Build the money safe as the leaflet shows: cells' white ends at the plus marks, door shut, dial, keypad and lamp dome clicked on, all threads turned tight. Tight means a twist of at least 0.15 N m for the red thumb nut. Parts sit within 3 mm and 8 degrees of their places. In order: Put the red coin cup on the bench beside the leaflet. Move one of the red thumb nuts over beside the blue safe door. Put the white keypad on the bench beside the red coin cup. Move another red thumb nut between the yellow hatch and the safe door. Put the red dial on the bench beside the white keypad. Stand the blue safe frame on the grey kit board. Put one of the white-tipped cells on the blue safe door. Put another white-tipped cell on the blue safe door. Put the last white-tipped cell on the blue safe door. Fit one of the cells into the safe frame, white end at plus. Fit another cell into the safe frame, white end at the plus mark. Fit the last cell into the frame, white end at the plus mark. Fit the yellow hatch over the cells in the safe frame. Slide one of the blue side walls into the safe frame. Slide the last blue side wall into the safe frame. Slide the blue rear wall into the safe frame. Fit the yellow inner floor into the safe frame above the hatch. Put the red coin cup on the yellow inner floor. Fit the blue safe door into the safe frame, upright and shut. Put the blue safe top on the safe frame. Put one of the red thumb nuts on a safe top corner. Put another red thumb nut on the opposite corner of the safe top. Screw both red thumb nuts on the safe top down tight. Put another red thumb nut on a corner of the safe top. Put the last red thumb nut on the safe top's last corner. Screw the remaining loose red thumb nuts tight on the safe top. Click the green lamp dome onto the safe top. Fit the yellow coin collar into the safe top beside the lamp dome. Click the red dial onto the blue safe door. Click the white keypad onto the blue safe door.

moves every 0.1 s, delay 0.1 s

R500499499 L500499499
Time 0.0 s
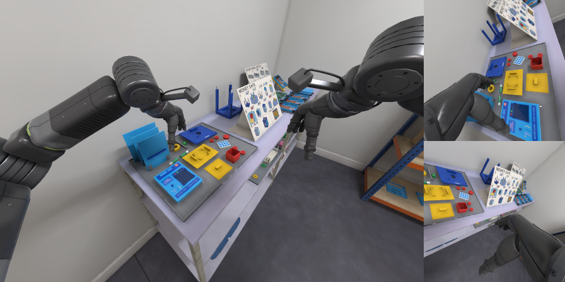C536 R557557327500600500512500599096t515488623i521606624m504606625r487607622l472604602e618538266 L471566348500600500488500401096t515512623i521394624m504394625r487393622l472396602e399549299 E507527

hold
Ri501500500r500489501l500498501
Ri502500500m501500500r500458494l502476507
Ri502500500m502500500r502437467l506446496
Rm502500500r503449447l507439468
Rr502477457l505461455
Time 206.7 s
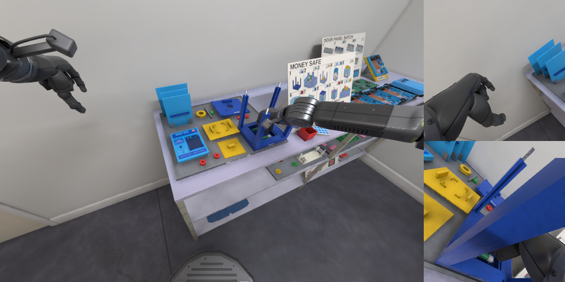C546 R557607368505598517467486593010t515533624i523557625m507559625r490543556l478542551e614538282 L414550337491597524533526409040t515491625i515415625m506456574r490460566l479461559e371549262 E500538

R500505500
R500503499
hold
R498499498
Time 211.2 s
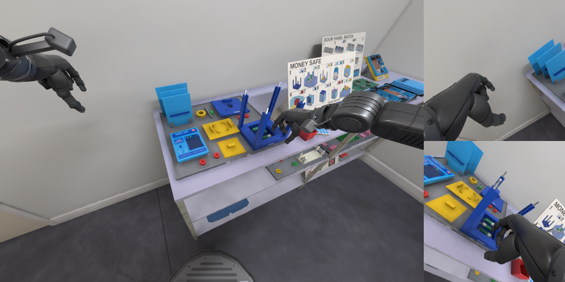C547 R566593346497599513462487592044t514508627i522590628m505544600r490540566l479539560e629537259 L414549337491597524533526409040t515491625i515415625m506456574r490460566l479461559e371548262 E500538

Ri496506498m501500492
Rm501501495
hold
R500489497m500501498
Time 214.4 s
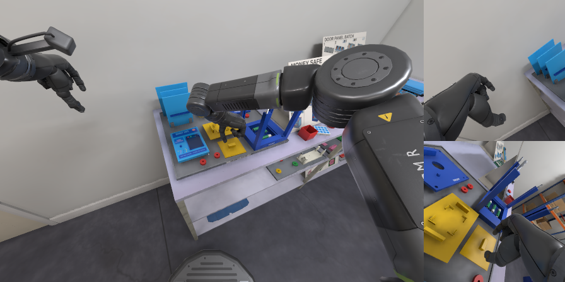C547 R521601349510599493592493538027t515517624i515574625m506544574r490540566l478539559e555528303 L414549337491597524533526409040t515491625i515415625m506456574r490460566l479461559e371548262 E500538

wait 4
Rr500500499
R502498499
hold
hold
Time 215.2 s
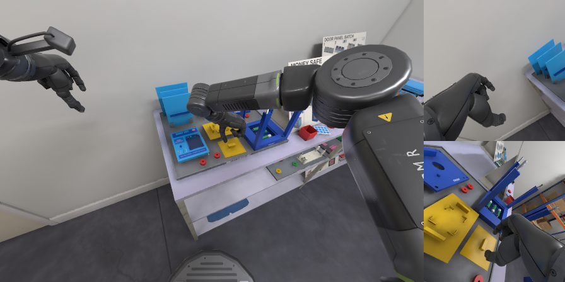C547 R521601349510599493592493538026t515518624i515576625m506544575r490540566l478539559e556528303 L414549337491597524533526409040t515491625i515415625m506456574r490460566l479461559e371548262 E500538

hold
R502511498500501500500
R503523497
R503527498
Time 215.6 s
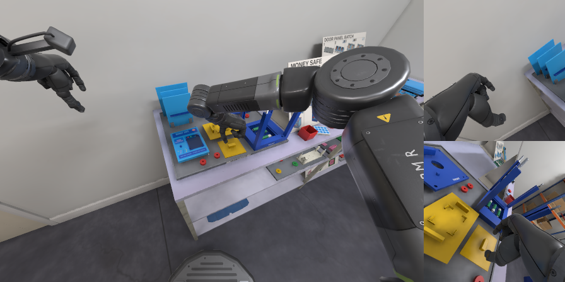C547 R521603349510599493593493537026t515518624i515576625m506544575r490540566l478539559e556529304 L414549337491597524533526409040t515491625i515415625m506456574r490460566l479461559e371548262 E500538

R502521498
R502512499
hold
Rt500502500i500497500
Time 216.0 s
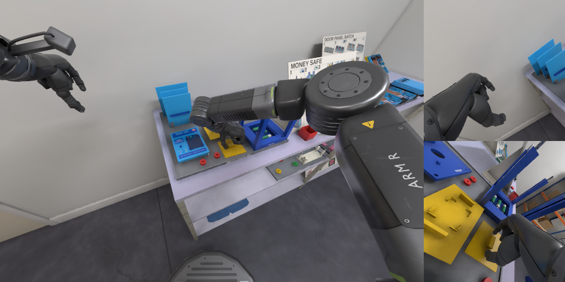C547 R522610349510599493593493537026t515518624i515576625m506544575r490540566l478539559e556534305 L414549337491597524533526409040t515491625i515415625m506456574r490460566l479461559e371548262 E500538

Rt500505500i500495500
hold
Ri500495500
Rt500505500i499495500
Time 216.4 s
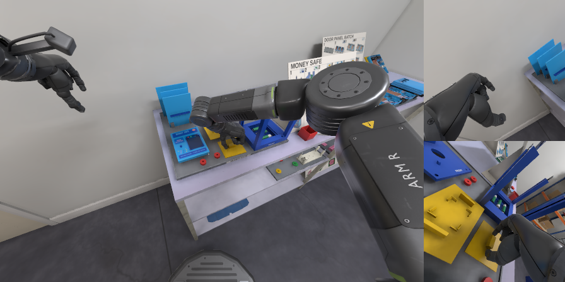C547 R522611349510599493593494537022t515520624i515571625m506543575r490540566l478539559e556534305 L414549337491597524533526409040t515491625i515415625m506456574r490460566l479461559e371548262 E500538

Ri499495500
Rt500505500i500494500
Rt500505500i500499500
Rt500506500
Rt501505499i501493498m500500499
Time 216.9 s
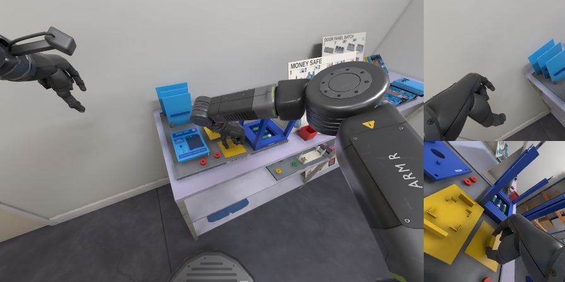C547 R522610349510599493593494537017t514524625i515568626m506544575r490540566l478539559e556534305 L414549337491597524533526409040t515491625i515415625m506456574r490460566l479461559e371548262 E500538

Rt502511497i502486496m500500497r500500498l501500498
Rt502517495i503480494r500500497
Rt502518495m500500497r500500497l501500497
Rm500500497r500500497
R501500499m500500497r500500497l501500498
R501497499m500500497r500500497l500500498
R501493499m500500497r500500497l500500498
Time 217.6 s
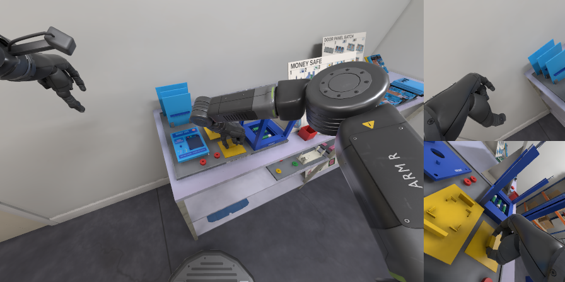C547 R522611349510599493593494537016t515524624i515566625m506544570r490540562l479539556e556534305 L414549337491597524533526409040t515491625i515415625m506456574r490460566l479461559e371548262 E500538

R501485499
R501479498m500500497r500501497l500501498
R501481498
R501488499m500500497l500501498
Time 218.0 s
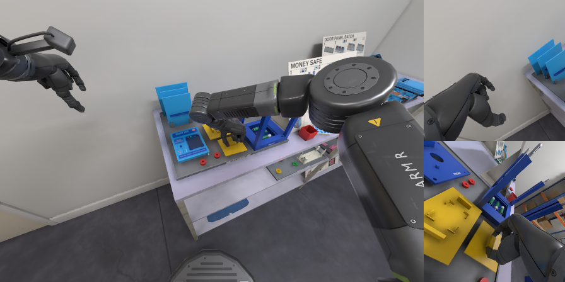C547 R522606349510599493593493537016t515524624i515566625m507544566r490540559l479540553e556531304 L414549337491597524533526409040t515491625i515415625m506456574r490460566l479461559e371548262 E500538

hold
Rm500501498r499501499l500501499
hold
hold
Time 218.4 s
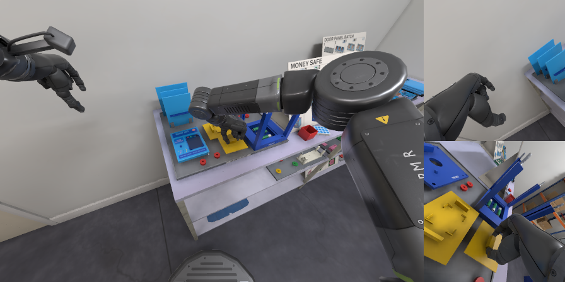C547 R522603349510599493593493537016t515524624i515566625m507544563r490541557l478541551e557530304 L414549337491597524533526409040t515491625i515415625m506456574r490460566l479461559e371548262 E500538

R503498490500485500500r500502499e510487496
R505497482500470499500
R507496476500462499500
R506497476499461500500e541494493
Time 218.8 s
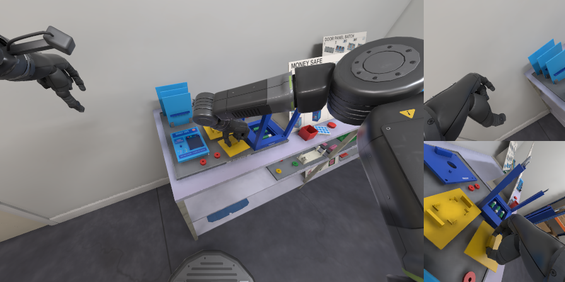C547 R523603345513599496581492559016t515524624i515566625m507545563r490543556l478542551e561526302 L414549337491597524533526409040t515491625i515415625m506456574r490460566l479461559e371548262 E500538

R506497477499462500500
R507497478499462500500
R508497478499463500500
R510497477499463500500
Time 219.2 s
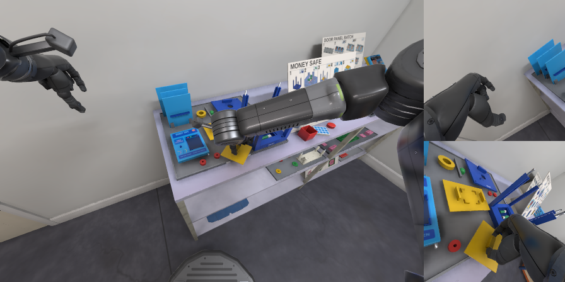C547 R525602337514599501541493591016t515524624i515566625m507545563r490543556l478542551e577523299 L414550337491597524533526409040t515491625i515415625m506456574r490460566l479461559e371548262 E500538

R513496476499461500500e550496476
R517495475499459500500e556496468
R519494476499461500500
R521495480499466500500
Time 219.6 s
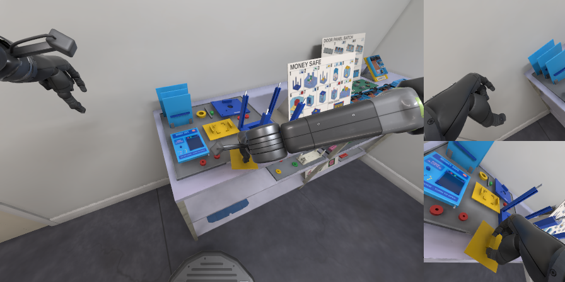C546 R530601328512599507489494599016t515524624i515566625m507545563r490543556l478542551e596521290 L414550337491597524533526409040t515491625i515415625m506456574r490460566l479461559e371548262 E500538

R527495491500476501500e551518462
R534496500500484501500e546523462
R539497509e540526465
R541497513e532524468
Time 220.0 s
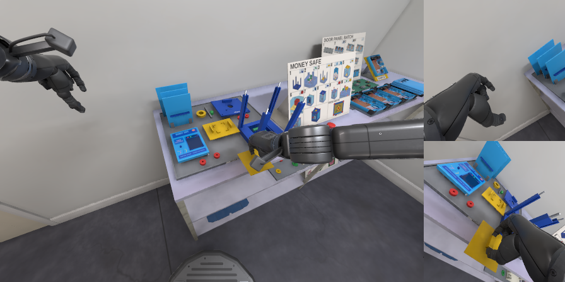C546 R540600325509599510459494591016t515524624i515566625m507545563r490543556l478542551e616527275 L414549337491597524533526409040t515491625i515415625m506456574r490460566l479461559e371549262 E500538

R542497516e524517471
R541496516e521518473
R541496516e518519475
R540497515e514516478
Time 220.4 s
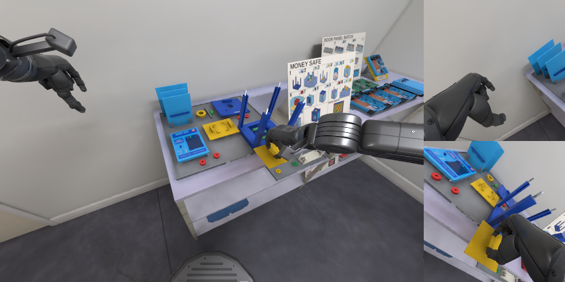C546 R556599332509599510459494591016t515524624i515566625m507545563r490543556l478542551e626535263 L414550337491597524533526409040t515491625i515415625m506456574r490460566l479461559e371549262 E500538

R534497518e507507487
R522497522
R506497528
R494499532500500499500
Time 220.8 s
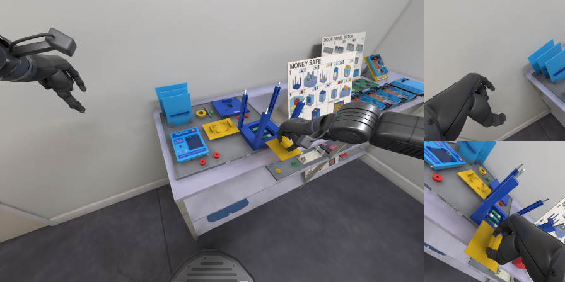C546 R568598340509599510459495591016t515524624i515566625m507545563r490543556l478542551e630538258 L414549337491597524533526409040t515491625i515415625m506456574r490460566l479461559e370548262 E500538

R486499535
R484499535
R484498534501500500500e477492531
R485498534e477493529
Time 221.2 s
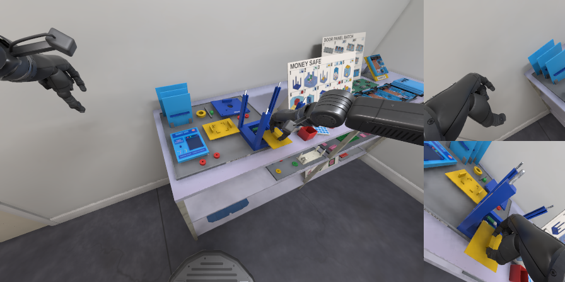C547 R563599353509599509459496591016t515524624i515566625m507545563r490543556l478542551e623536269 L414549337491597524533526409040t515491625i515415625m506456574r490460566l479461559e371548262 E500538

R487501531502500501500e478497525
R488504527503500501500
R492505520504500501500
R495505513504500501500
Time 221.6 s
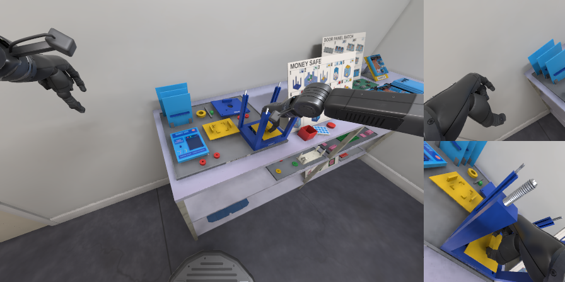C547 R558599365509599511459493591016t515524624i515566625m507545563r490543556l478542551e615534279 L414549337491597524533526409040t515491625i515415625m506456574r490460566l479461559e371548262 E500538

R498503507503500501500
R499501502502500501500
hold
hold
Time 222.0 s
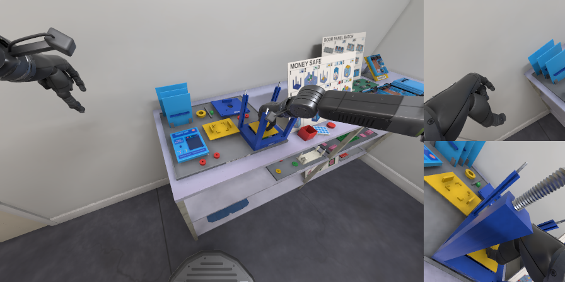C547 R557601368507599515459490590016t515524624i515566625m507545563r490543556l478542551e613536281 L414549337491597524533526409040t515491625i515415625m506456574r490460566l479461559e371548262 E500538

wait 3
R500501500
R499503501500500501500
R499504501
R500502500500499501500
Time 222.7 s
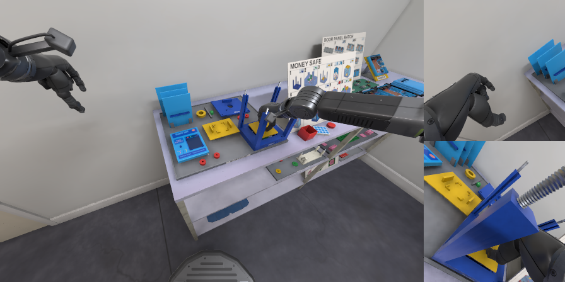C547 R557602369507599515459489590016t515524624i515566625m507545563r490543556l478542551e613536282 L414549337491597524533526409040t515491625i515415625m506456574r490460566l479461559e371548262 E500538

hold
hold
R500499499
hold
hold
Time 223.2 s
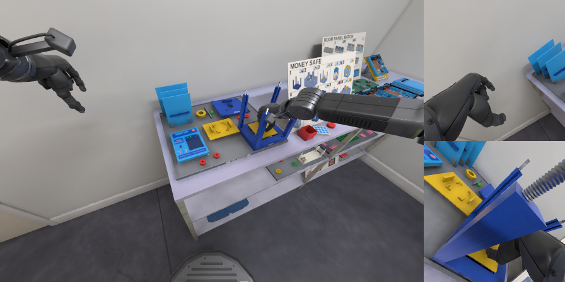C547 R556603369506599515458489590016t515524624i515566625m507545563r490543556l478542551e613537282 L414549337491597524533526409040t515491625i515415625m506456574r490460566l479461559e371548262 E500538

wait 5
R499499499
hold
Rt503518496
hold
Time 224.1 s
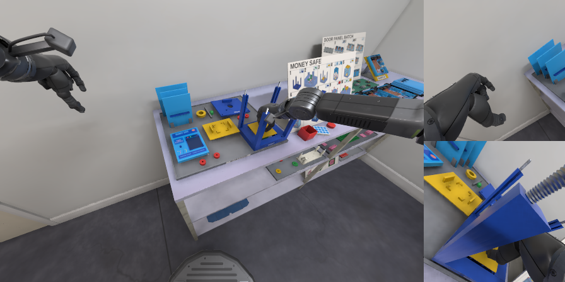C547 R556603369506599515458489590016t515524624i515566625m507545563r490543556l478542551e613537282 L414549337491597524533526409040t515491625i515415625m506456574r490460566l479461559e371548262 E500538

hold
R501499499
R501500499
R501501499
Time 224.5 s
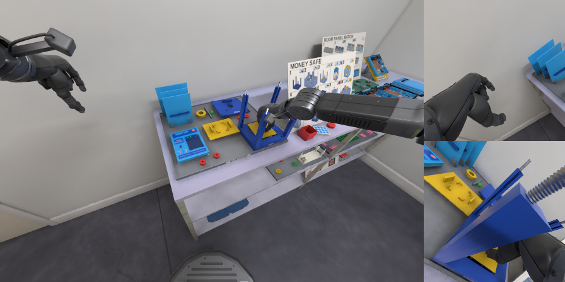C547 R556603369506599515458489590016t516524624i515566625m507545563r490543556l478542551e613537282 L414549337491597524533526409040t515491625i515415625m506456574r490460566l479461559e371548262 E500538

R501502499
R501502499
R501501499
R500500499499500500500
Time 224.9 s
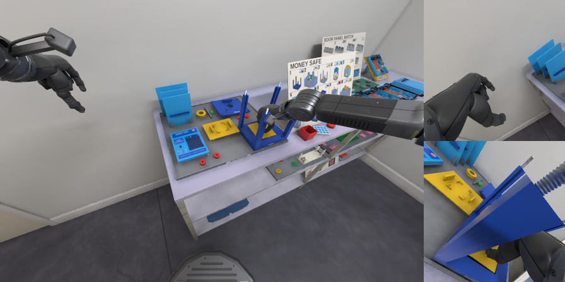C547 R556604369506599515458489590016t516524624i515566625m507545563r490543556l478542551e613537282 L414549337491597524533526409040t515491625i515415625m506456574r490460566l479461559e371548262 E500538

R500500498
R500500498499500500500
R501500497499500500500
R501500498498500499500
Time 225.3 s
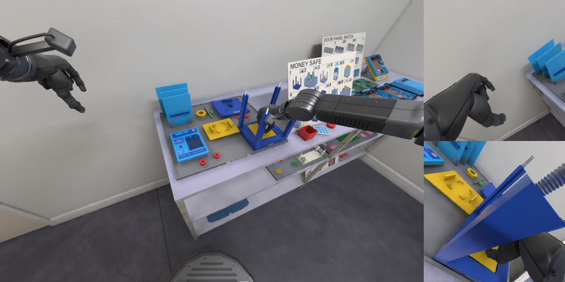C547 R556604369506599513458490590016t516524624i515566625m507545563r490543556l478542551e613537282 L414549337491597524533526409040t515491625i515415625m506456574r490460566l479461559e371548262 E500538

R501501499
R501501500498501499500
R501501500498501499500
R500501500
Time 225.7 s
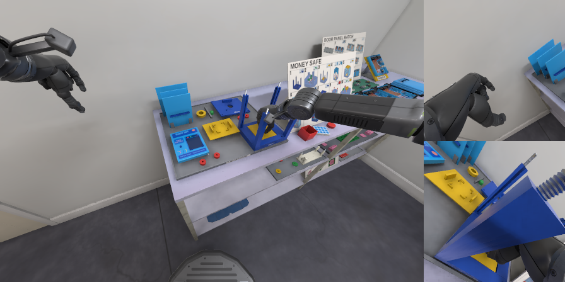C547 R556605368508599510458494591016t515525624i515566625m507545563r490543556l478542551e612537283 L414549337491597524533526409040t515491625i515415625m506456574r490460566l479461559e371548262 E500538

R500501500
R501501500500500500500
Rt501518495
hold
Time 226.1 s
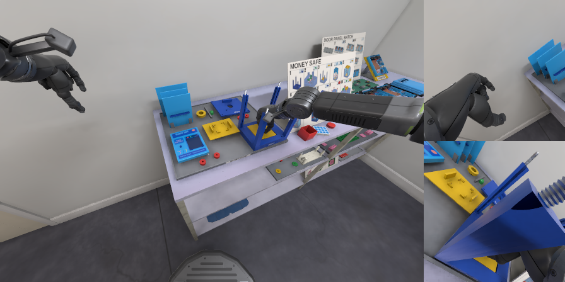C546 R556605369508599509458495591016t515524624i515566625m507545563r490543556l478542551e611537284 L414549337491597524533526409040t515491625i515415625m506456574r490460566l479461559e371548262 E500538

hold
R500497499
R500493499
R500491499
R500490499
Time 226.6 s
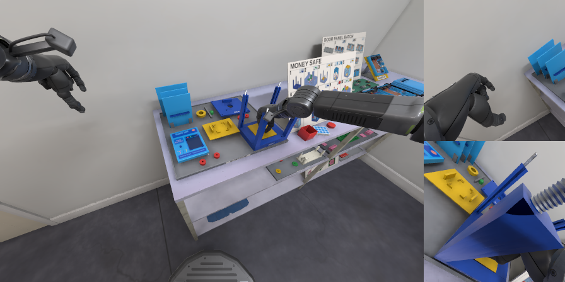C547 R556604369508599509459495591016t515524624i515566625m507545563r490543556l478542551e611537284 L414549337491597524533526409040t515491625i515415625m506456574r490460566l479461559e371548262 E500538

R500493499
hold
hold
hold
R500498499
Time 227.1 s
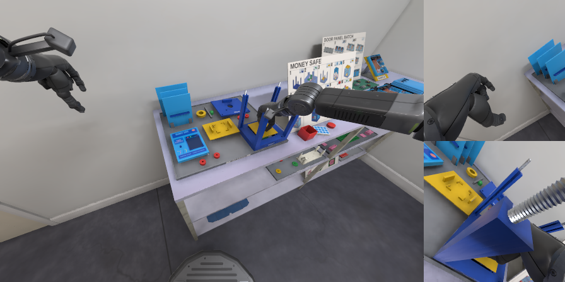C547 R556602369508599509459495591016t515524624i515566625m507545563r490543556l478542551e612536283 L414549337491597524533526409040t515491625i515415625m506456574r490460566l479461559e371548262 E500538

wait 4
R501500499502500501500
R501501499504499501500
R501502498504499501500e503500497
hold
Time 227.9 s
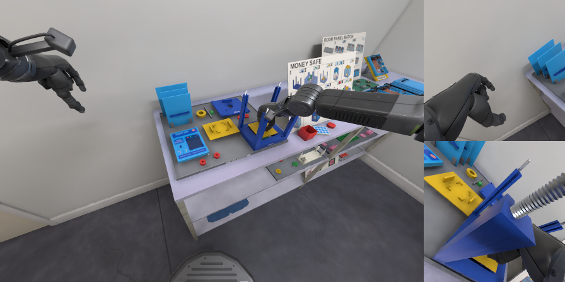C547 R556602369507599512458492590016t515524624i515566625m507545563r490543556l478542551e613536282 L414549337491597524533526409040t515491625i515415625m506456574r490460566l479461559e371548262 E500538

hold
R500499499501500500500
hold
hold
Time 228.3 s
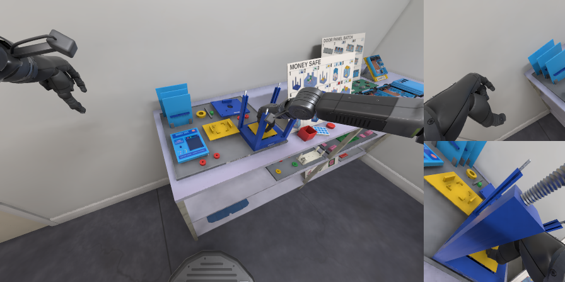C546 R556603369507599514458490590016t515524624i515566625m507545563r490543556l478542551e613536282 L414550337491597524533526409040t515491625i515415625m506456574r490460566l479461559e371549262 E500538

hold
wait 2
R501500499
R501501499
R501502499
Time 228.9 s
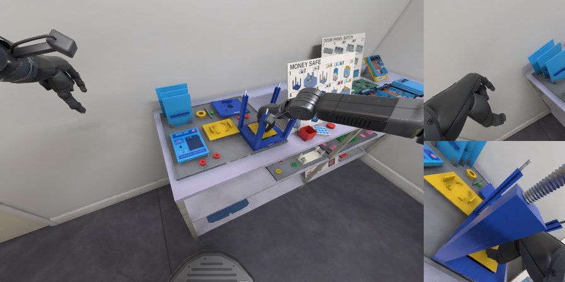C546 R557603369507599515458490590016t515524624i515566625m507545563r490543556l478542551e613536282 L414550337491597524533526409040t515491625i515415625m506456574r490460566l479461559e371549262 E500538

R500503500
R500502499
R500501499
hold
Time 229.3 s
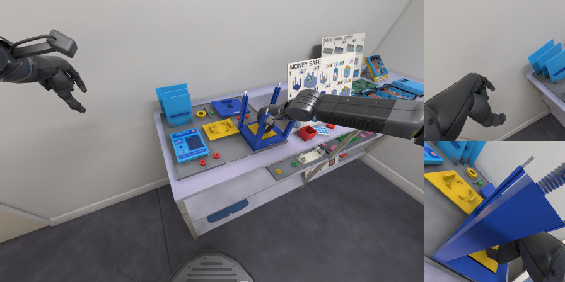C546 R557604369507599514458490590016t515524624i515566625m507545563r490543556l478542551e613537282 L414550337491597524533526409040t515491625i515415625m506456574r490460566l479461559e371549262 E500538

R500500498499500500500
hold
R501500497498500500500
hold
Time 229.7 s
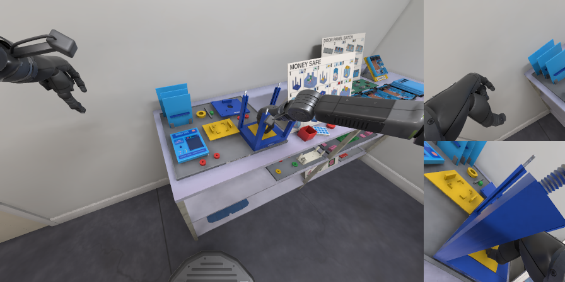C546 R557605369507599513458491590016t515524624i515566625m507545563r490543556l478542551e613537282 L414550337491597524533526409040t515491625i515415625m506456574r490460566l479461559e371549262 E500538

R501500499498500499500
R501500500498500499500
R500500500498500499500
R500500500
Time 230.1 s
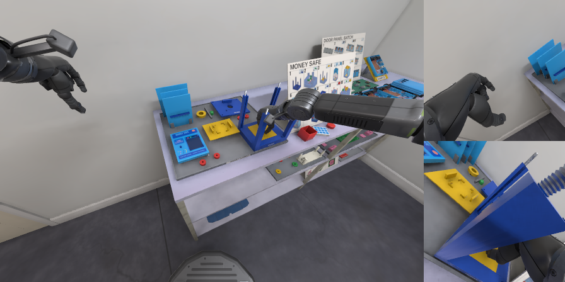C546 R557605369508599511458493590016t515525624i515566625m507545563r490543556l478542551e612537283 L414550337491597524533526409040t515491625i515415625m506456574r490460566l479461559e371549262 E500538

R500500500499500499500
hold
hold
R500499499
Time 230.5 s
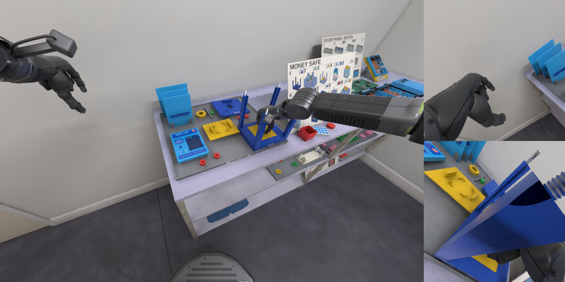C546 R557606369509599509458495590016t515525624i515566625m507545563r490543556l478542551e611537284 L414550337491597524533526409040t515491625i515415625m506456574r490460566l479461559e371549262 E500538

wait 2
Rt500509498i501491498
Rt499500500i500499500
Rt500499500i500501500
Rt500499500i500502500
Rt500498500i500502500
Rt500498500i500502500
Rt500495500i500506500m500499504r500498504l500499501
Rt501494500m500499506r500499503l501498505
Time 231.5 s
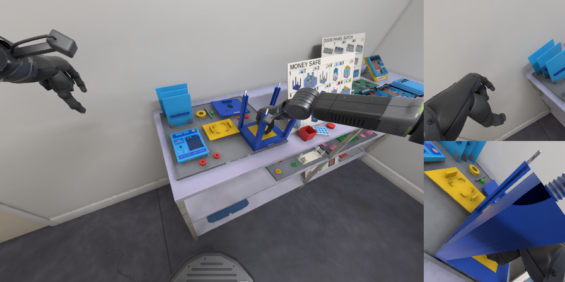C546 R557606369509599509458495590020t514522624i515569626m507545563r490543556l478542551e611537284 L414550337491597524533526409040t515491625i515415625m506456574r490460566l479461559e371549262 E500538

Rm500500506r500498507l500499504
Rm500500506r500500504l500499503
R501494498t501498500m500500506r500500504l500500502
R502484496r500500502
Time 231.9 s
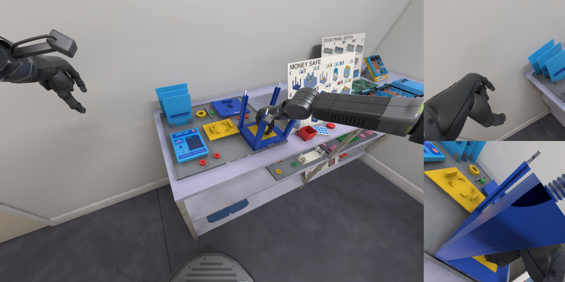C546 R557606369509599509458495590028t515517624i515574626m507544570r490541562l478540555e611537284 L414550337491597524533526409040t515491625i515415625m506456574r490460566l479461559e371549262 E500538

R505478487501500501500t500501500r500500502l501500502
R510481472t499503500r500500502
R514488461502500500500l500500502e526496469 Le500499500
R518492455501500500500r500499501e528500464
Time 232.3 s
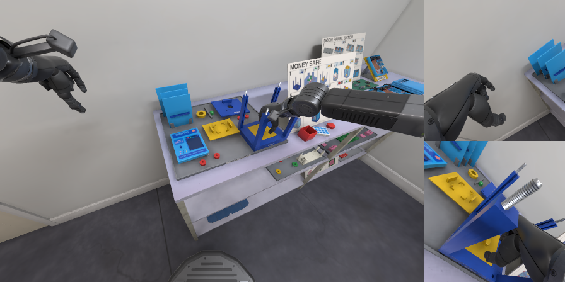C546 R558600364508599510458494590028t515517624i515575626m507544574r490541565l479540558e616535279 L414550337491597524533526409040t515491625i515415625m506456574r490460566l479461559e371549261 E500538

R519494454t500501500r500499501l500500501e526503463
R519494454
R517495458
R514495465
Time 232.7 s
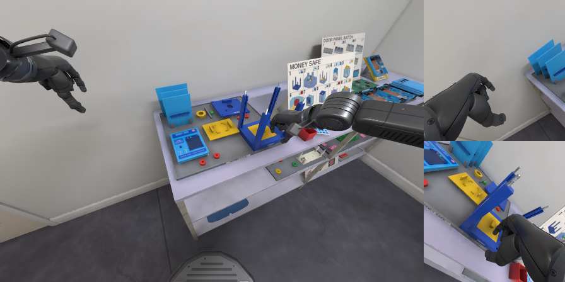C546 R565597347508599512458493590026t515519624i515575626m507544574r490540566l478540559e626536264 L414550337491597524533526409040t515491625i515415625m506456574r490460566l479461559e370548262 E500538

R510496475
R505498486
R503499494
hold
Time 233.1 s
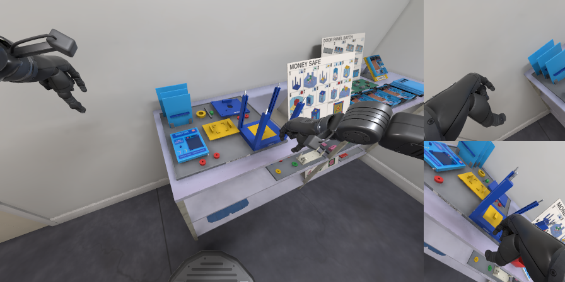C546 R569596337508599512458493590026t515519624i515575626m507544574r490540566l478539559e632540254 L414550338491597524533526409040t515491625i515415625m506456574r490460566l479461559e370548262 E500538

hold
R500498499
hold
hold
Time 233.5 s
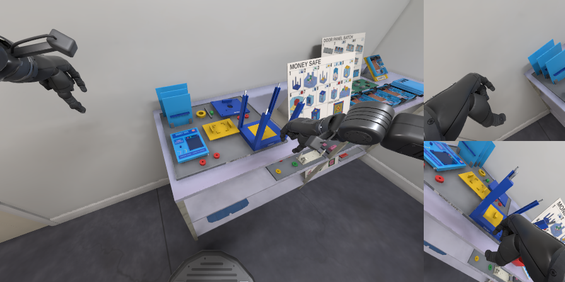C546 R570596336508599511458493590026t515519624i515575626m507544574r490540566l478539559e632540254 L414550337491597524533526409040t515491625i515415625m506456574r490460566l479461559e371548262 E500538

hold
Ri500501500m500500501
Rt500493501i501509501m499500511r500499505l501499501
Rt500482501i501518501m498509532r499501525l502496513
Rt500474500i502525499m497538547r497527550l499509538
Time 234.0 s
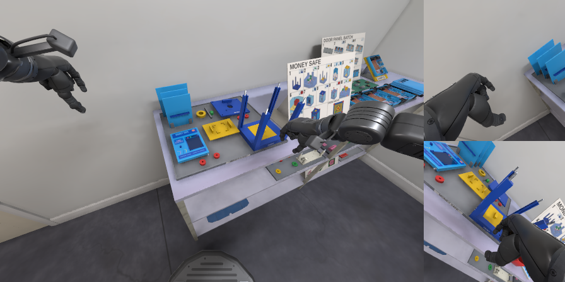C546 R570596336508599511458493590032t515515625i515580626m506543581r490539569l479539560e632540254 L414550337491597524533526409040t515491625i515415625m506456574r490460566l479461559e371548262 E500538

Rt500476498i505520498m498560538r497556549l493541547
Ri505513497m499552517r499559528l491563529
Rm501527502r500541505l494551506
Rm501509499r500518498l499526494
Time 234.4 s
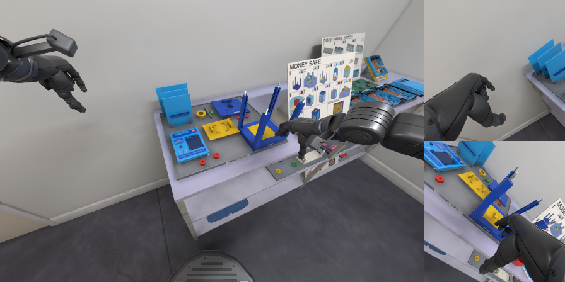C546 R570596336508599511458493590096t515489623i520603625m503601626r487595624l472586609e632540254 L414550337491597524533526409040t515491625i515415625m506456574r490460566l479461559e371548262 E500538

Rr500508499l501511495
Rm500502500
Rr500501500l500503498
hold
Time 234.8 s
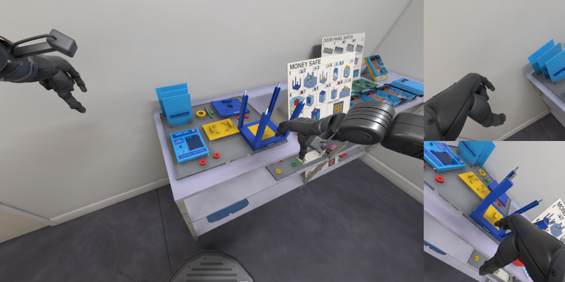C546 R570596336508599511458493590096t515488623i521602625m504606625r488607622l472604602e632540254 L414550337491597524533526409040t515491625i515415625m506456574r490460566l479461559e371548262 E500538

hold
Rl500501500
hold
hold
hold
